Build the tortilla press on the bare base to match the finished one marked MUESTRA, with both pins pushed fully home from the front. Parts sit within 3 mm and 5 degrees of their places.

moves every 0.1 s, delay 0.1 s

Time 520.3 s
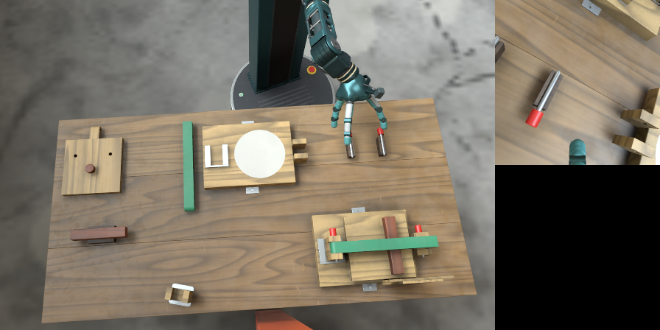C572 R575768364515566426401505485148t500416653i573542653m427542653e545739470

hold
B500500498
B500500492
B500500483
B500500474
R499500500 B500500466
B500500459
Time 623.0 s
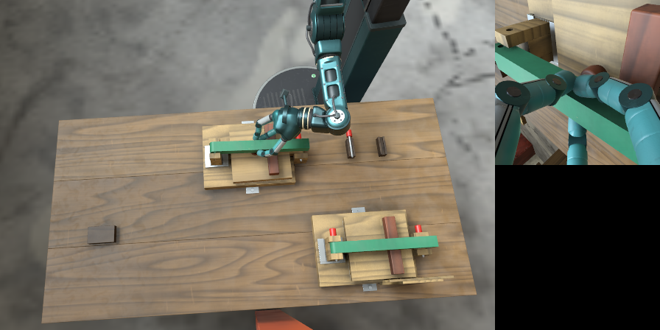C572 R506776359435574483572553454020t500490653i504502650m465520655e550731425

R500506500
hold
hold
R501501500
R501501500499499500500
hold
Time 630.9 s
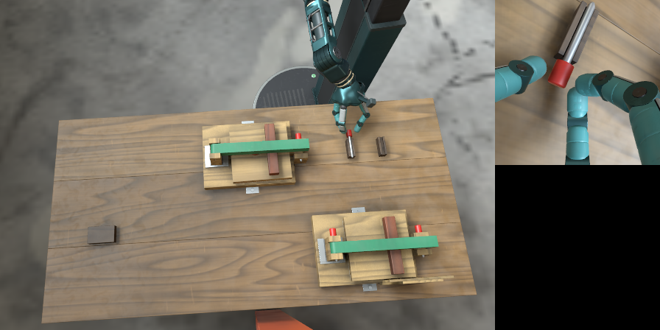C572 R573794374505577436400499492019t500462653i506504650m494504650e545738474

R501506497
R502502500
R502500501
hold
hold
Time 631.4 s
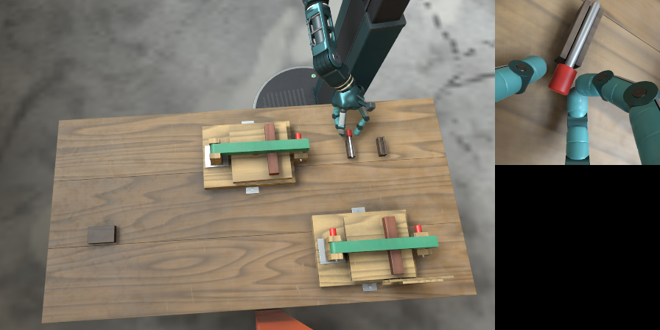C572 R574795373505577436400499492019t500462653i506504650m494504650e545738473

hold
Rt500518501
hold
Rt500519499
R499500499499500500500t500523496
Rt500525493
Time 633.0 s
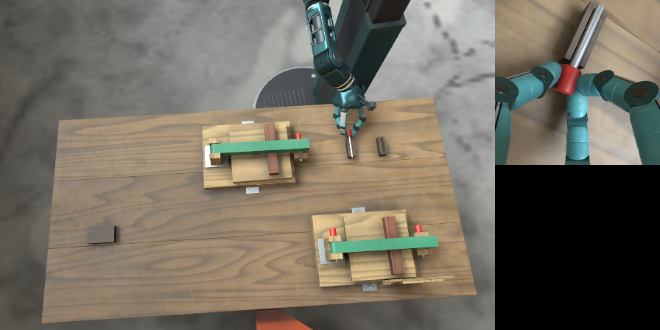C572 R574794373505576436400499491009t500476657i506504650m494503650e545738473

R481468501498499501500
R468465502495498502500i490494494m508495495
R454468504492498503500i485491491m512493493
R445473506490498505500i483490489m516491490
R440478507490498507500i482490487m517490488
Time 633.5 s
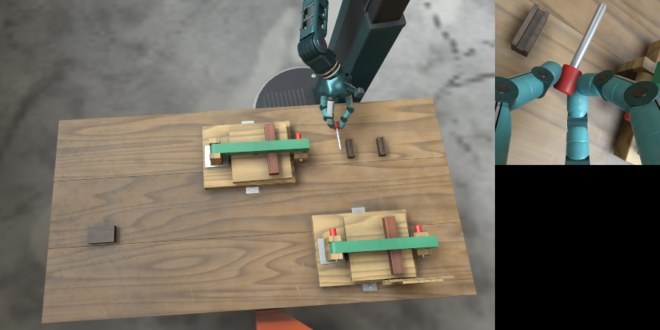C572 R556777374505570428401495488009t500476657i506504650m494503650e550737478

R438482509491500508500i482489486m518490486
R437487511493502510500
R437493512495503512500
R436499512498503513500
R436503512501503512500
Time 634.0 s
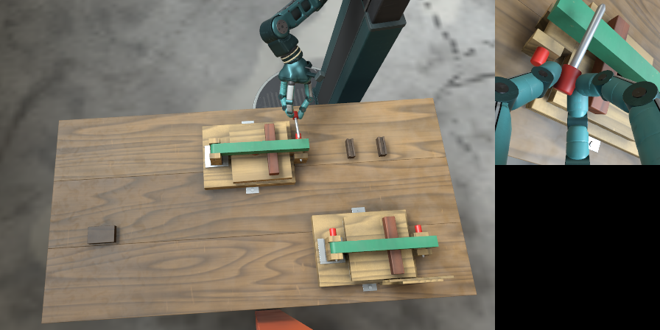C572 R523771379492560421403476491009t500476657i506504650m495503650e556737470

R436507511503503512500
R436509510505503512500
R435509507506503511500
R434509505506503510500
R436508502506503509500
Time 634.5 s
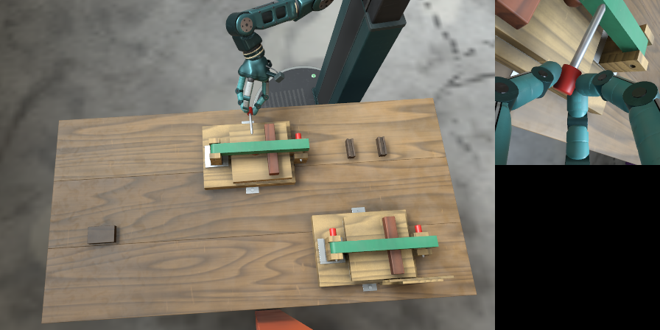C572 R489775383477563426409458493009t500476657i506504650m495503650e543739458

R441506500506503509500
R454504499505502507500
R469502499504502504500
R485501500
R495500500501501501500
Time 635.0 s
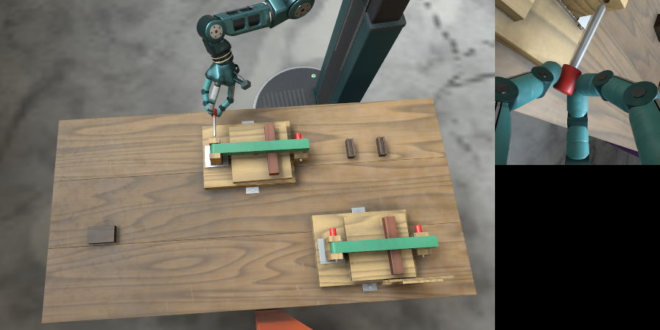C572 R467778383468565431414450492009t500476657i506504650m495503650e529736452

hold
R501499500
hold
R501500497501499500500
R502500495501498500500
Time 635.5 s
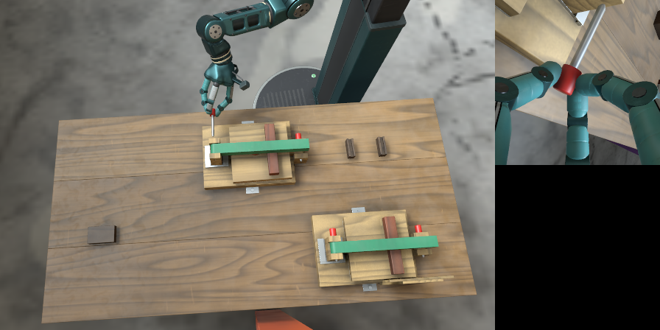C572 R468778383468565431414450492009t500476657i506504650m495503650e529737452

R502500494501498500500
R502500494501498500500
R501499493
R500499494
R500500496
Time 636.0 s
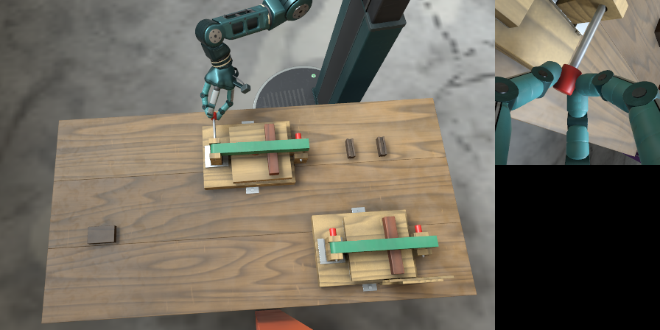C572 R468777379470566432414450489008t500476657i506504650m495503650e528736450

hold
hold
hold
R501500497
R501500492
R501500489
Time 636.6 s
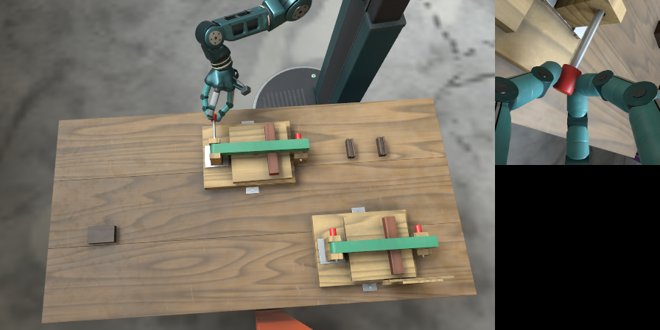C572 R469778378470566432414450489008t500476657i506504650m495503650e527736449

R501500488
R501499487
R501499486
R501500486
R501500487
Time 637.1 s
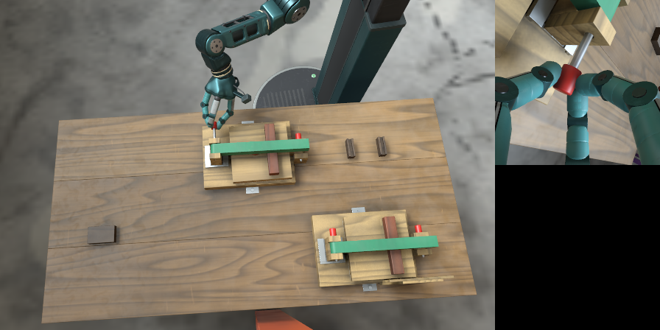C572 R469778371470566432414450489008t500476657i506504650m495503650e526735446

R501499487
R501500487
R501500488
R501500489
hold
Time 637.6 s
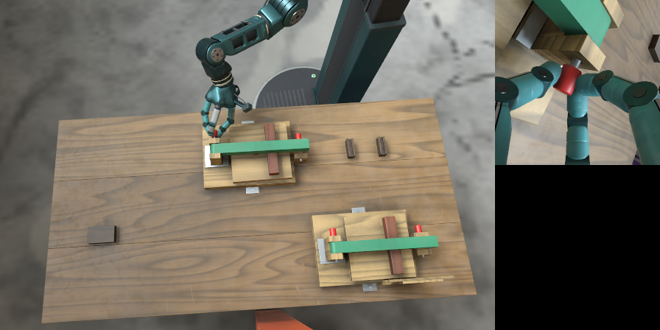C572 R470778365470566432414450489008t500476657i506504650m495503650e524734443

R500500498
hold
hold
Rt500491499i490494494m508495495
Rt500489496i486492490m512493492
Rt500489495i488493492m510494493
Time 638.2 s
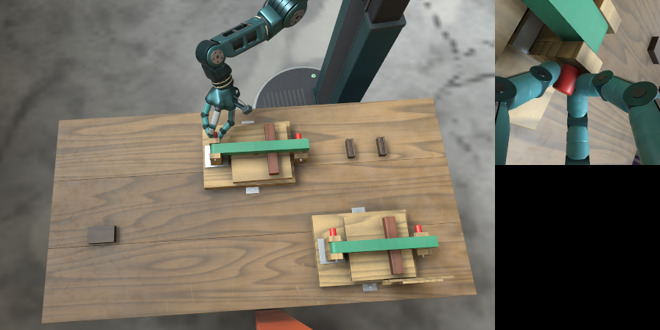C572 R470778364470566432414450489012t500470655i506503650m494503650e524734442

Rt500486496i493496495m507496496
Rt500493500i494497497m506497497
Rt500500501i495497497m505497497
Rt500505501
Rt500505500
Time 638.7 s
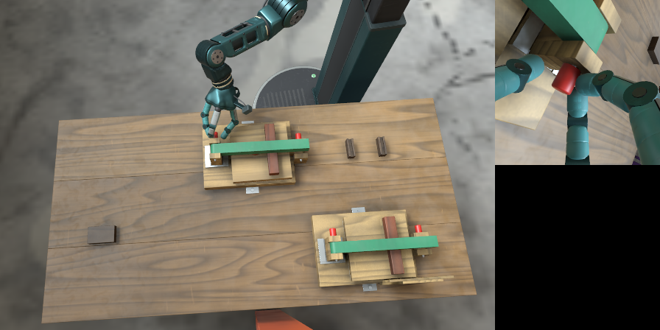C572 R470778364470566432414450489018t500462653i506504650m494504650e524734442

hold
hold
R498499504
R497499509
R497500514
R500502516
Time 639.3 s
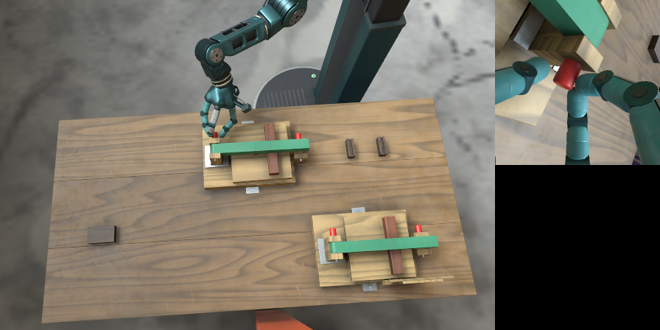C572 R469777365470566432414450489017t500464653i506504650m494504650e524734443

R504505512
R507508506
R507508499500500501500
R506506495
R503503493
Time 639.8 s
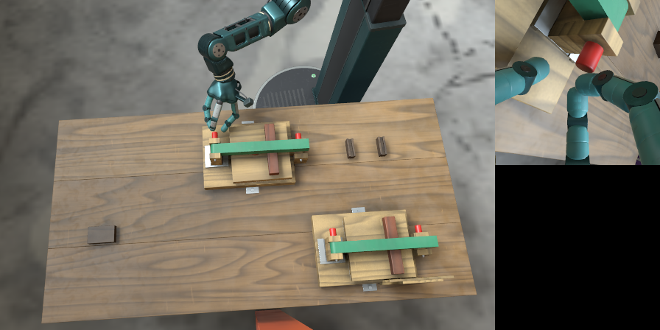C572 R471780370470566431415449489017t500464653i506504650m494504650e527735446

R500501494
R500499496
hold
R500500497
hold
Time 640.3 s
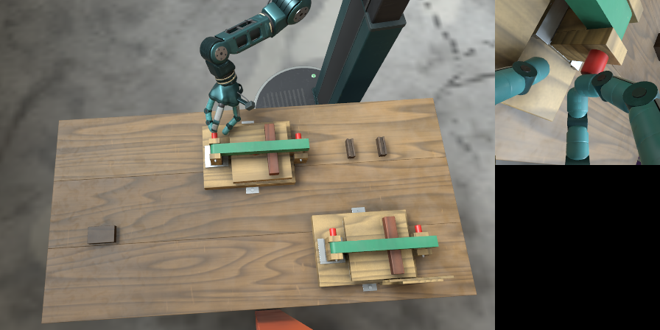C572 R472781368469566432414449489016t500464653i505503650m494504650e527735446

hold
R502495508t500509500i515509503m487508502
R504489519t500504499i523513503m479512502
R503483529t500496499i525515502m476514502
R501479534t500492500i517510501m483510501
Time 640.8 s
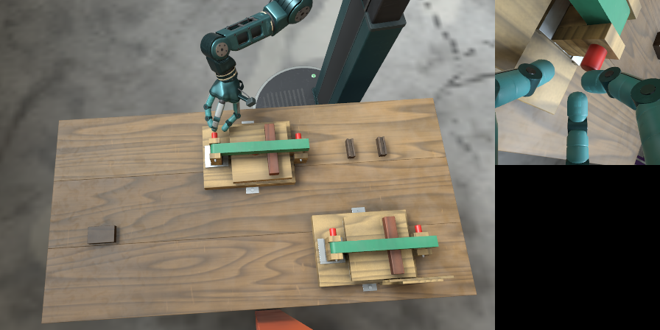C572 R473778373470566431415449489035t500469653i520512652m480512652e530736449

R499480531t500494500
R499485524
R499492513
hold
hold
